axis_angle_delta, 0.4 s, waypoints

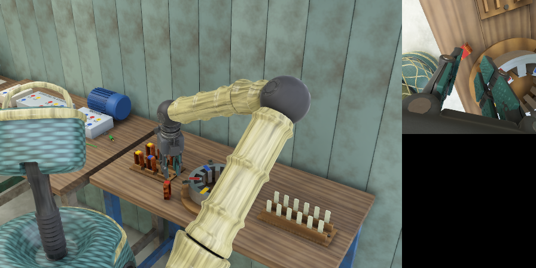R 696 -48 133, 9 7 -99, 57 -82 0, 31. Camera -533 -434 1007, 85 19 -50, 21 -98 -1

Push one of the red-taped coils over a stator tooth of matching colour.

position: 0.2 1.7 -0.4; rotation: -0.10 0.21 -0.97 25.5
